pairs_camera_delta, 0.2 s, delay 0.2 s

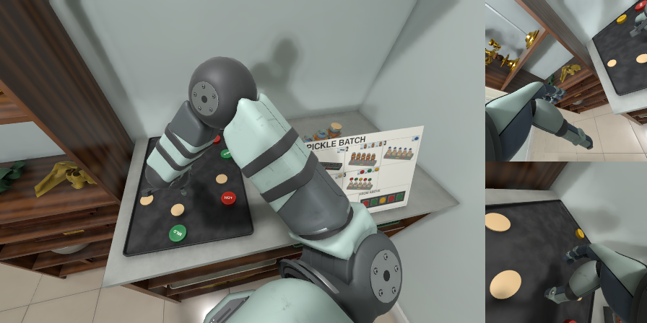R -203 82 651, 0 66 75, -23 -73 64, 60, tips 12 3 105, 19 75 106, 5 75 105, -8 34 55. L -382 185 261, 0 66 75, 62 59 -51, 81, tips 13 10 103, 18 -89 104, 3 -89 105, -11 -90 102. Base. Head -39 49. Camera 639, 0 -66 -75

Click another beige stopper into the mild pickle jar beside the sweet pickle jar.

R: position x=-29 y=+59 z=-21 rotation rx=-0.3 ry=-8.4 rz=-9.4 thumb thumb_x=+0 thumb_y=+1 thumb_z=+0 index index_x=+0 index_y=+0 index_z=+0 middle middle_x=+0 middle_y=-1 middle_z=+0 ring ring_x=+0 ring_y=+0 ring_z=+0 | L: position x=+0 y=+0 z=+0 rotation rx=-0.1 ry=+0.0 rz=+0.0 | base forward=+0 left=+0 turn_left=+0.0 | head pan=+0.1 tilt=+0.0
